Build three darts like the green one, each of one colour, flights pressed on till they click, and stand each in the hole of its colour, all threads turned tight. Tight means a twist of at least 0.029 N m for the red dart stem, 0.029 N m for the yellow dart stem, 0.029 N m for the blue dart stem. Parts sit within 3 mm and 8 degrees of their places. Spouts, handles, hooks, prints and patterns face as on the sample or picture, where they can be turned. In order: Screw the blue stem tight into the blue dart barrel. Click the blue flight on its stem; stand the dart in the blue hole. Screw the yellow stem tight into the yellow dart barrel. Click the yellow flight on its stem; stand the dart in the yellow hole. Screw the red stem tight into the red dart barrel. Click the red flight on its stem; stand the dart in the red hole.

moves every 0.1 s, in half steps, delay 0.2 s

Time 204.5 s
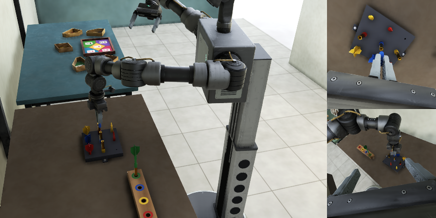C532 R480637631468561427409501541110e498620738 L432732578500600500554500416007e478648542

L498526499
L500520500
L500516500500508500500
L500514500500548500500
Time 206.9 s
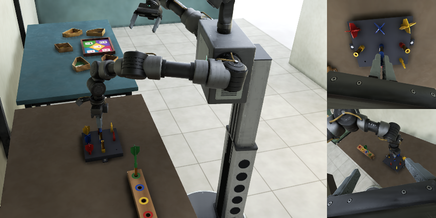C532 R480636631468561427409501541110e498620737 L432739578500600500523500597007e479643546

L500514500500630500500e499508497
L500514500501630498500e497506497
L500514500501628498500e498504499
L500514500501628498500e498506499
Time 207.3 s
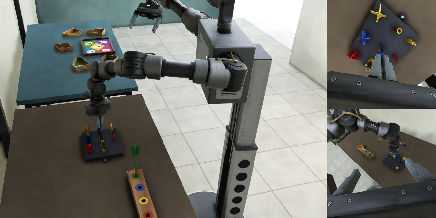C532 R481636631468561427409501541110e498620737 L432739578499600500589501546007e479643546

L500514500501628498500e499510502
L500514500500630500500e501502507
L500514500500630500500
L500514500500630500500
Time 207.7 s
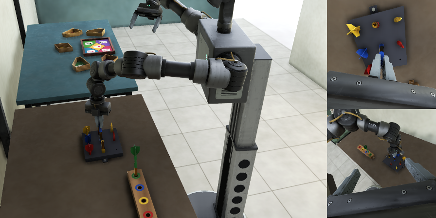C532 R481636631468561427409501541110e498620738 L432739578500600500593500462007e479642547

L500514500501622498500e505472522
L499514497501582498500e504480520
Le502492514
hold
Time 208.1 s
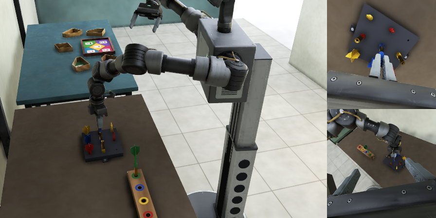C532 R481637631468561427409501541110e498620738 L432739578500600500545500411007e479638549

hold
hold
L500508500500500500512
L500502500500492500500
L500500500500452500500
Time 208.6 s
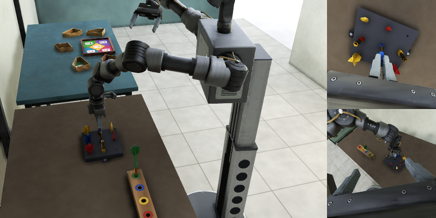C532 R481636631468561427409501541110e498620738 L432739578500600500539500408007e480635551

L500500500500406500500
L500498500500378500500
L500498500500372500500e494542475
L502500501500372500500
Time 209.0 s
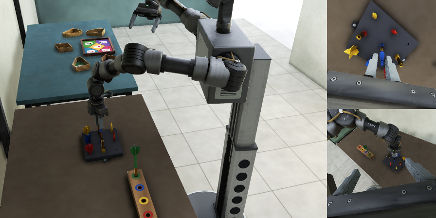C532 R480637631468561427409501541110e498620737 L432739578500600500572500430019e479637549

L501502498498370499500
L500500500498370499500
L500500500500370500500
L500500500500370500500
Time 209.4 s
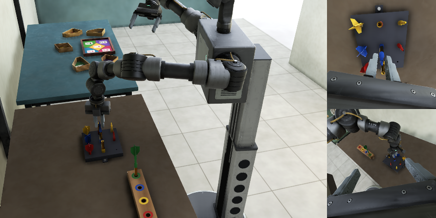C532 R480637631468561427409501541110e498620737 L432739578500600500598500520019e479646545

L501500498500370500500
L501500498500370500500e499510497
L501502498500370500500e499498497
L500500500498370499500e500498504
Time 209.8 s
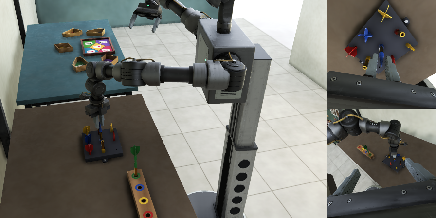C532 R480637631468561427409501541110e498620738 L432739578500600501547499588019e478650544

L501500503500370500500e500502500
L499498502500372500500e497498501
L500498500500370500500e497496501
L503504499498368499500e500506504
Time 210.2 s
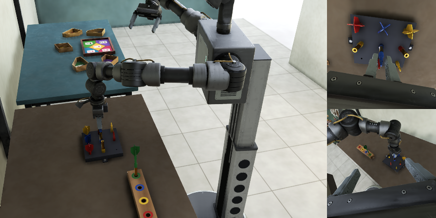C532 R480636631468561427409501541110e498620737 L432739578500600500473500596019e478650544

L500498500500370500500e500498500
L500500500500370500500e497500501
L500498500500370500500e502498501
L502504501500370500500e499502502
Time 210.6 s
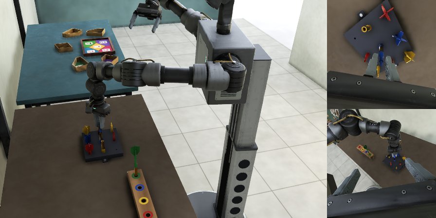C532 R480636631468561427409501541110e498619737 L431739578500600500405500530019e478649544

L500498500500368500500e500500500
L500498500500370500500e502500501
L501500498500370500500e500496500
L501502498500370500500e500496500
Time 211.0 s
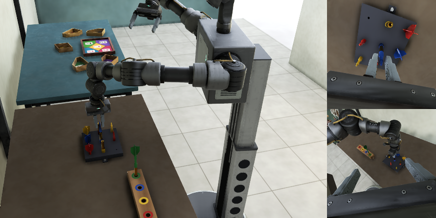C532 R480637631468561427409501541110e498620737 L432739578500600500416500446019e478650544

L500500500500370500500e499502502
L502500501500370500500e498508499
L502500501500374500500
L500500500500400500500
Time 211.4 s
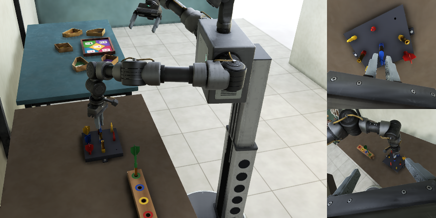C532 R480637631468561427409501541110e498620738 L432739578500600500477500403019e478650544

L498500499500426500500
L501500498500444500500
L502500501500448500500
L500498500502452501500e500528496
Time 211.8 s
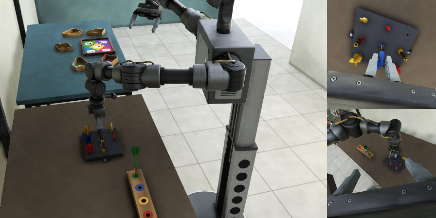C532 R480637631468561427409501541110e498620737 L432739578500600500543500410019e478653544

L500500500500470500500
hold
hold
hold
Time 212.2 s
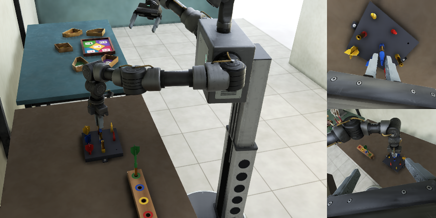C532 R480637631468561427409501541110e498620738 L432739578500600500562500422019e479657544

hold
hold
L501500498500500500481
hold
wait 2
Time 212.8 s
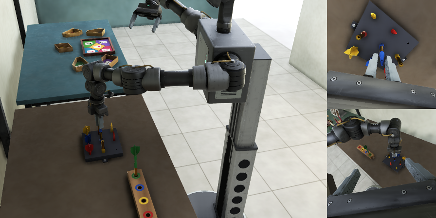C532 R480637631468561427409501541110e498620738 L432739578500600500562500422019e479657544

hold
hold
L500500500500506500500
L500504500500526500500
L500508500500552500500e499482502
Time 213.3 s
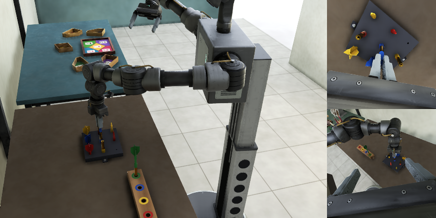C532 R480637631468561427409501541110e498620738 L432739578500600500561500421007e479657544

L500510500500588500500e499470502
L500510500500616500500e499470502
L500510500500632500500e500476500
L500510500501634498500e500478504
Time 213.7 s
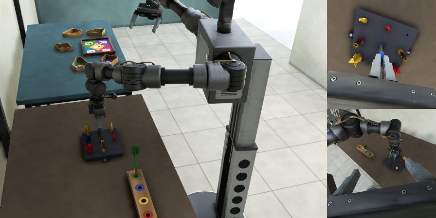C532 R481637631468561427409501541110e498620738 L432739578500600500514500401007e478652544

L500510500501634498500e501480507
L500510500500634500500
L500510500500634500500
L500510500500636500500
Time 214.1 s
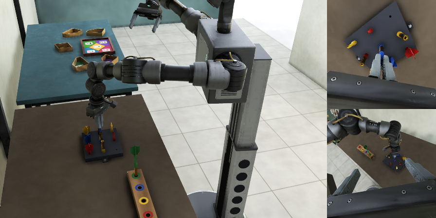C532 R480637631468561427409501541110e498620738 L432739578500600500432500427007e478647545

L500510500500636500500
L500510500500634500500e499490502
L500510500500636500500e499500497
L498510499500636500500e499510497
